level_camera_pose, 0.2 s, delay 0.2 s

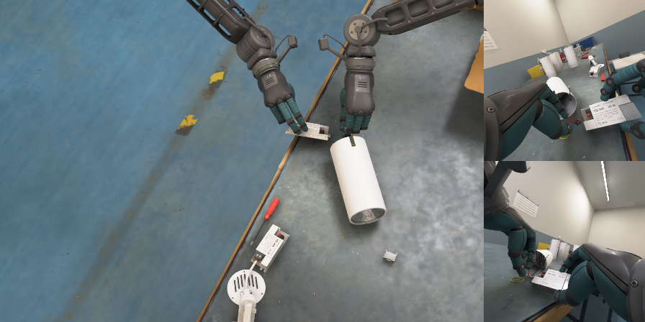R 34 1313 830, 44 67 -59, -3 -65 -76, 34, tips 16 22 124, 24 71 125, 7 71 125, -10 43 56. L 133 1314 811, -20 93 -31, -11 29 95, 4, tips 15 -33 124, 16 -61 125, 6 -43 75, -10 -40 66. Base. Camera 1352, -7 87 49, 100 8 0
R508828457544567441497435424034t500500500i500500500m500500500r500500500 L533829453480593469489529595004t500500500i500500500m500500500r500500500 B500500500

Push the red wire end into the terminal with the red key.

R508828457545567441497435424019t503530491i498485496m499487495r500499500 L533829452483593468493531595004i500499500
